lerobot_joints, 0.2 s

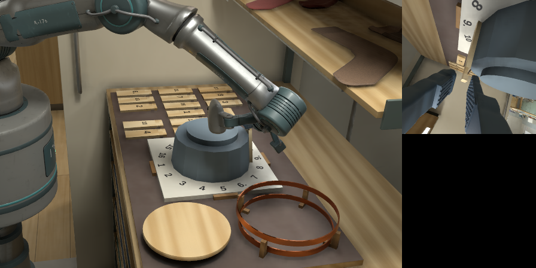R joints 29 66 57 48 94 -140, 663 -139 152, -1 86 -51, -99 -8 -10, 21. Torso joints 247. Base. Camera 347 -1234 701, 16 87 -46, 99 -15 5
{"j1.pos": 29.0, "j2.pos": 65.7, "j3.pos": 57.3, "j4.pos": 48.4, "j5.pos": 94.2, "j6.pos": -140.3, "grip.pos": 24, "t1.pos": 247.0, "forward.pos": 0.0, "left.pos": 0.0, "turn_left.pos": 0.0}

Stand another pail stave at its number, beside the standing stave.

{"j1.pos": 27.2, "j2.pos": 56.3, "j3.pos": 71.5, "j4.pos": 46.8, "j5.pos": 86.1, "j6.pos": -144.2, "grip.pos": 49, "t1.pos": 247.2, "forward.pos": 0.0, "left.pos": 0.0, "turn_left.pos": 0.0}
